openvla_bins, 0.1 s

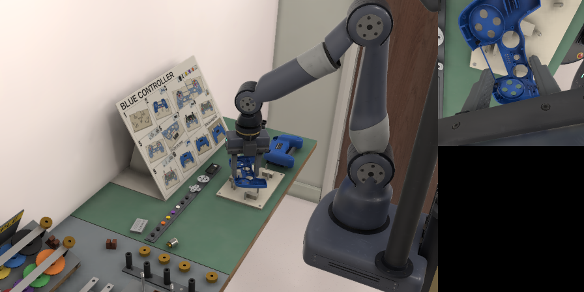R 72 71 1417, -3 86 51, 99 -5 14, 51. Base. Camera 858, 4 -86 -51

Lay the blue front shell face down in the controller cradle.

131 125 134 127 151 142 100 128 128 128
